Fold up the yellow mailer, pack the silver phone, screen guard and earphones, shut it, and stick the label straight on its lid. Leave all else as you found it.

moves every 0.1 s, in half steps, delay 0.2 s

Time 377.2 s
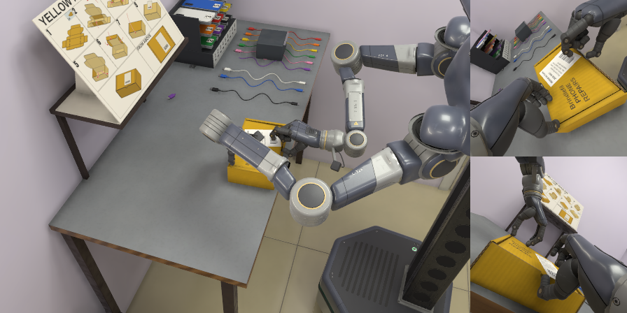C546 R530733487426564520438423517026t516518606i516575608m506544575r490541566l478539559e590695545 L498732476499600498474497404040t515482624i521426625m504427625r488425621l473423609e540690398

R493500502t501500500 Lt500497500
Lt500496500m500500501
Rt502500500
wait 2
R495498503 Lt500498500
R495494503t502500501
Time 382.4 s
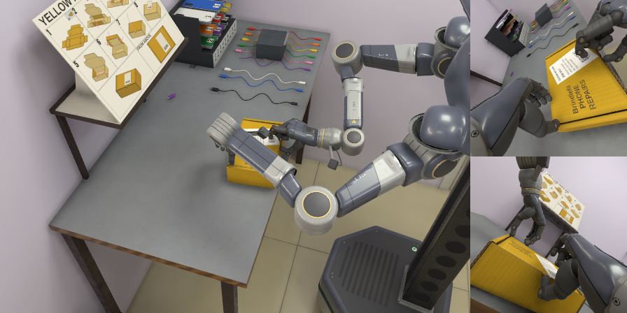C546 R528732487426565520438424517027t515518607i516575608m506544575r490541566l478539559e590695546 L495732476500600500501500400040t515481624i520426625m504426625r488425621l473423609e542691393

R500498500t499500500 Li501495501
hold
hold
Li501495500
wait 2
R503500503 Li500495501
hold
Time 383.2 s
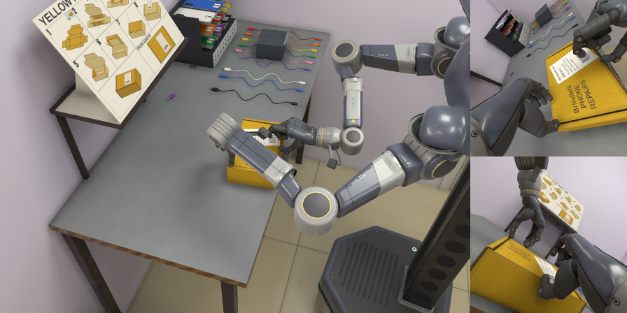C546 R527731487426564520438423517025t517519607i516575608m506544575r490541566l478539559e590695546 L496732476500600500500500400040t515481624i522426625m504426625r488425621l473423609e542691393

hold
R502500501
hold
L504512501t500506500i501488500m500494500r500494500l500494500
R504498501 L504502501t500515500i501478499m500485500r500485500l500489500
Re498494499 L504490501496500501500t500525500i501467497m500479501r500480500l500483497
R506498502 L506482502498496501500t500528499i500464494m500475501r500475500l500482494
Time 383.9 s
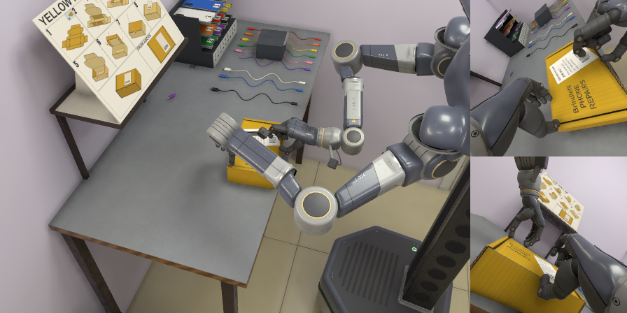C546 R528731487426564520438423517025t517519607i516575608m506544575r490541566l478539559e590695547 L496732476500600499500499400043t515481624i521424625m504423625r488422621l472420609e542691393

R508498500 L506478500498488501500t500519498i499486498m500482500l500486495
R508498500500498500500 L506484500496480499500i499500501e500480492
R508498500 L506490500494472498500r500497500
R506498502 L506494500494466498500i500503501l500497499
R506498502 L508496502494464498500m500499500
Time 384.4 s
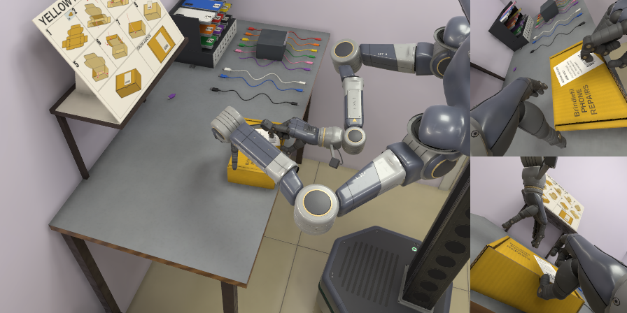C546 R529731487426564519438423516025t517519607i516575608m506544575r490541566l478539559e590694547 L496728476501600496512496401096t515512623i521392623m504395625r488394622l472398603e542688391

R506498502 L508496502494464498500
R506498502 L508494500494464498500e499476496
R506500502 L506494500494464498500e499474498
R506500502 L506496500494464498500
R506498502500498500500 L508496502494468498500
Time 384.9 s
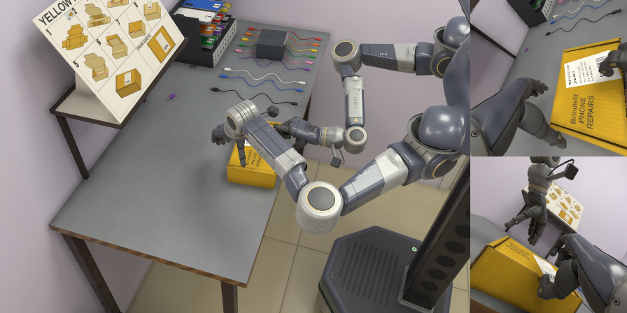C546 R530731487426564519438423516025t517519607i516575608m506544575r490541566l478539559e590694547 L498727475505600492544490411096t515513623i521394624m504394625r488393622l472397603e543682388

L508496502496474499500
R504500501 L508500502498482499500
R504502499 L506502500498490499500
L506502500e500496500
R504500501 L506506500e501494498
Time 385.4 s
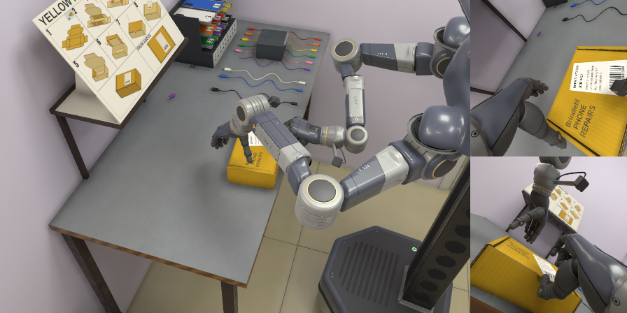C546 R531731487426564519438423516025t517519607i516575608m506544575r490541566l478539559e591694548 L499727476508599490564487425096t515513623i521394624m504394625r488393622l472397603e543677389

R504502501 L506514500e499506502
L506520500e499514502
R502502501 L509520498e500510500
R502504501e499500498 L511516497
R502502501 L515510498
